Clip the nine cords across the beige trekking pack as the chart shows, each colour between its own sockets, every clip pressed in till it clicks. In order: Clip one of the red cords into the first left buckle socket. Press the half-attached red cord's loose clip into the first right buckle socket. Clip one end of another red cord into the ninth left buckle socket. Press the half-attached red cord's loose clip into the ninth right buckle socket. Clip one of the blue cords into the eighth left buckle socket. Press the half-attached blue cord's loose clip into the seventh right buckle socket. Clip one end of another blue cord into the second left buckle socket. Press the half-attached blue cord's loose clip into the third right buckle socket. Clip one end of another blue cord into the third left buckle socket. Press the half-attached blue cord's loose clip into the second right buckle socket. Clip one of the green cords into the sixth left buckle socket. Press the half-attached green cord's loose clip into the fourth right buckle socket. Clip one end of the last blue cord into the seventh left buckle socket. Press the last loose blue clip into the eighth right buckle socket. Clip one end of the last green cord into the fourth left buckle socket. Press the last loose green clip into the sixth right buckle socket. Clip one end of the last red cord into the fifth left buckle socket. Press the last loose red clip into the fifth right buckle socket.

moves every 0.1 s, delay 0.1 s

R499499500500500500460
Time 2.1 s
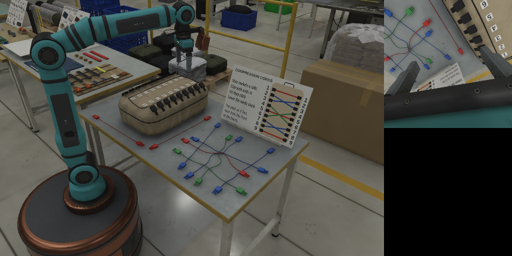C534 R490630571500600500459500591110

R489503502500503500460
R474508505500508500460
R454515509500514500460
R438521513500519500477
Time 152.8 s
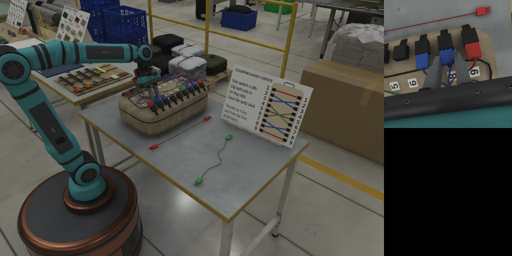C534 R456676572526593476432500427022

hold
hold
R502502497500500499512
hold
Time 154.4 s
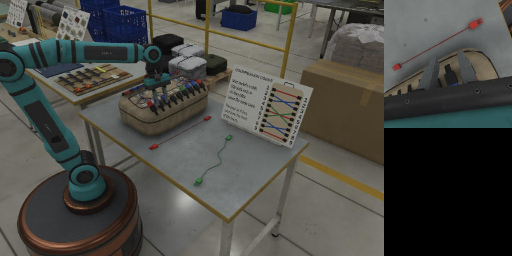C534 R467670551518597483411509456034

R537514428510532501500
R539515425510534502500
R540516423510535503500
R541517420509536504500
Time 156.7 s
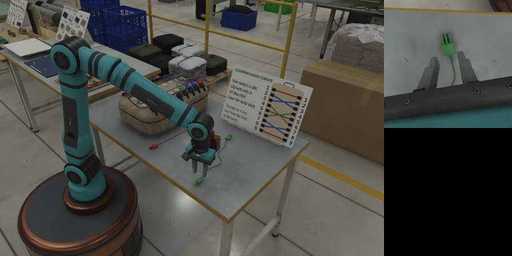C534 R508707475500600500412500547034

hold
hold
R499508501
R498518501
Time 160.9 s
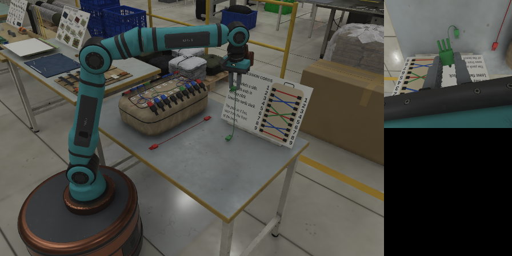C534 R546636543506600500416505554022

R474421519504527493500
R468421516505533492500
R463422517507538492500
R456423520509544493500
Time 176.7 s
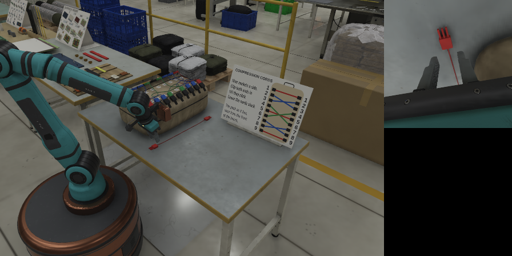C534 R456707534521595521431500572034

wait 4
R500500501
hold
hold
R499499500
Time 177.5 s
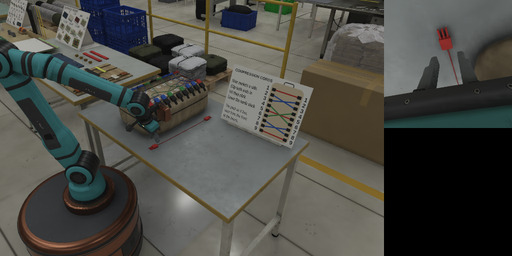C534 R456707534521595521431500572034

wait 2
R499509499
R499519499
R499527499
R499528499499499500500
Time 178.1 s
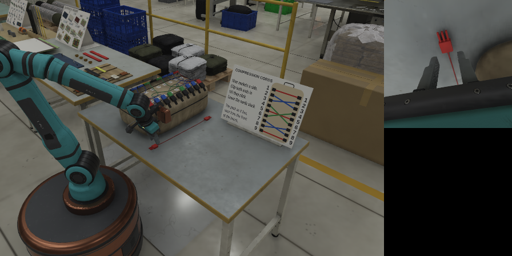C534 R456711534521595521431500572034

R499521499
hold
R499505499500500500500
hold
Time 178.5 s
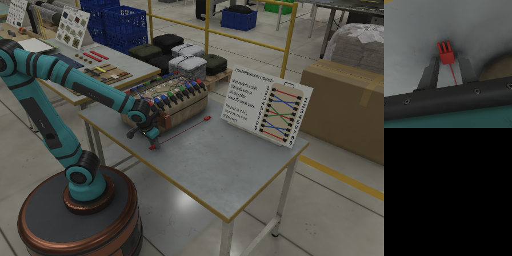C534 R456717534521596520430500572034

R499500500
R499499500
R499499500500500500466
hold
hold
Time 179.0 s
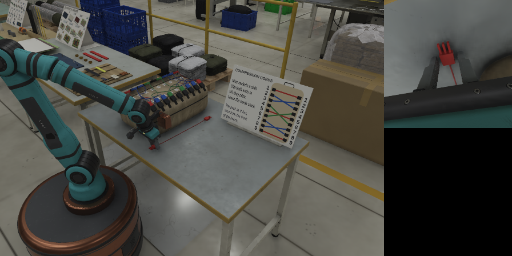C534 R456717534521596520430500572022

hold
R499497500
R498485499499500501500
R497470497498500502500
R495454495496500504500
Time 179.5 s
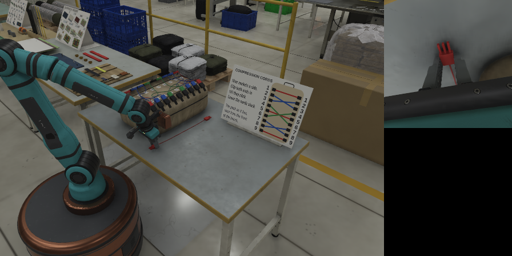C534 R456716534521596520430500572022

R494447494495500505500
R494458495
hold
R498489498
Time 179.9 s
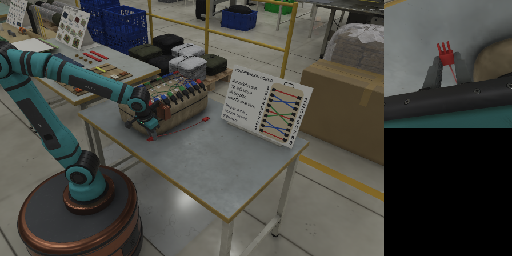C534 R455701532517597516430500572022

hold
hold
hold
R497477497497500503500
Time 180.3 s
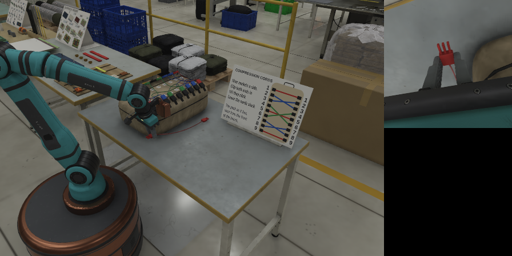C534 R454700532516598515430500572022

R494455495494500506500
R493436493492500509500
R493429494491500510500
R496428496492500510500
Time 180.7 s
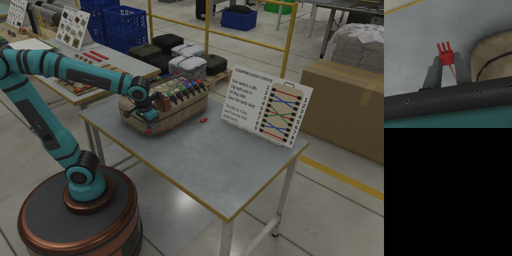C534 R453687531511599510430500572022

R499429499493500508500
R503431503494500507500
R508432508495500505500
R515437514
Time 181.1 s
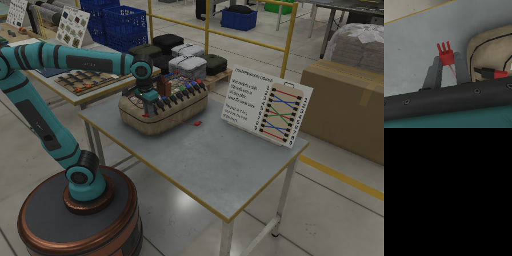C534 R453668530503600503430500572022

R522442520
R529452527
R536461532
R542471537
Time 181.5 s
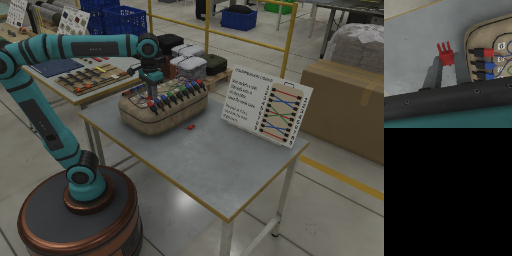C534 R458650536500600500430501572022

R547479540
R549485543
R551489545501500499500
R550490545501500498500
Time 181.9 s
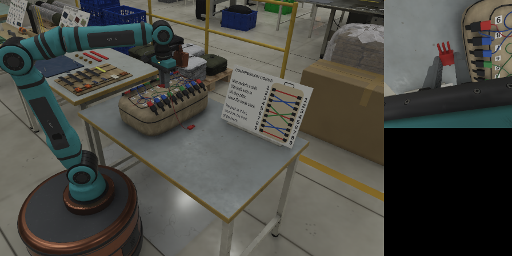C534 R472642547500600499430500572022

R549489544501501497500
R544485542502501497500
R539480539502501496500
R532471535502500495500
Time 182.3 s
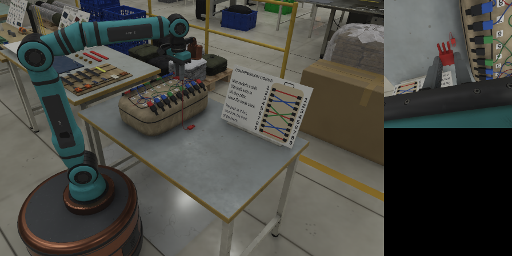C534 R489638563502600500431501572022

R526461532502500494500
R518448527503502494500
R511438523504505493500
R504429520505507493500
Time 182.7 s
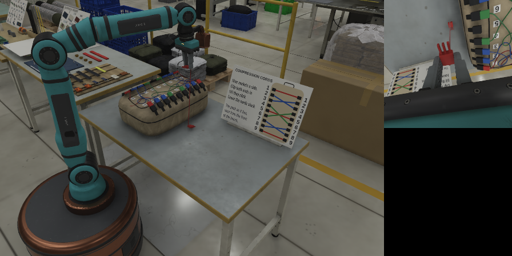C534 R497628572507600502431503573022

R500424519505510492500
R498421520506512493500
R497421524506514493500
R496424529507516496500
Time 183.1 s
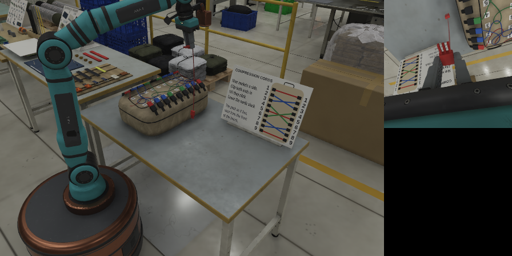C534 R498606578515599506439505579022

R495428534507518498500
R492435539507521500500
R490443543507523502500
R486453546507523503500
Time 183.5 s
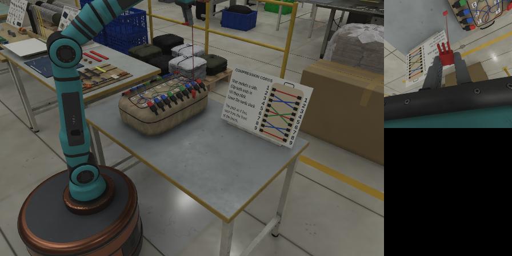C534 R497584588520597510454501589022

R483464547507523504500
R478479545507522504500
R474493542507521504500
R470508536506518503500
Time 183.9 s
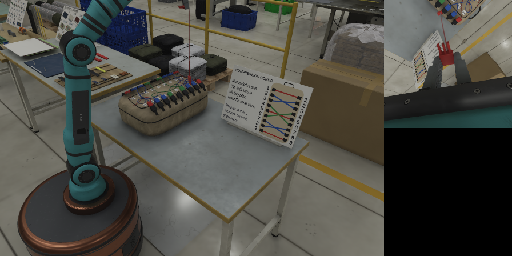C534 R493571602520597512477493597022

R467520531505516503500
R463531527504513504500
R460538524503512504500
R455538522502510506500
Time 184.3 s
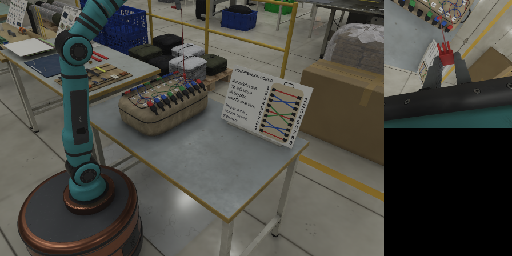C534 R482577614518597513498487599022

R450533520500508506500
R442523516499505507500
R435515510497504507500
R437515500495505504500
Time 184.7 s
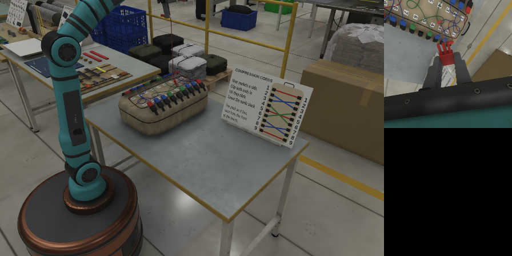C534 R469587619514598512506487599022

R443520490493509501500
R455534479489515496500
R465547470486520491500
R477562464484525485500
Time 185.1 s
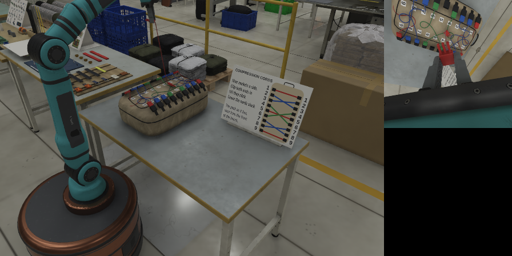C534 R449595617514599502518495598022

R486572462482527480500
R495578466483527476500
R502581474484526473500
R508585487485523471500
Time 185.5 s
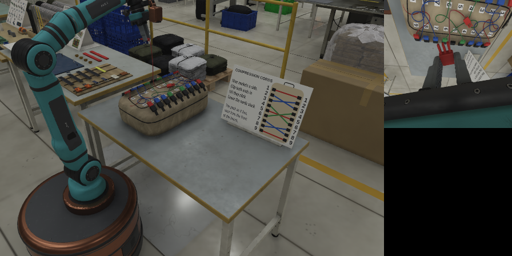C534 R445614607529594482542505591022

R511587499486521471500
R513587514487516474500
R513584526488512478500
R511577535491507485500
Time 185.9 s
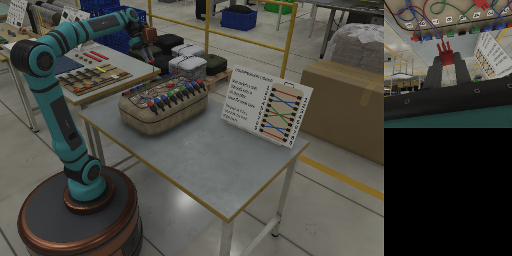C534 R449641605548578459563502577022

R508569539493503491500
R503556537
R499543531498500498500
R497527520
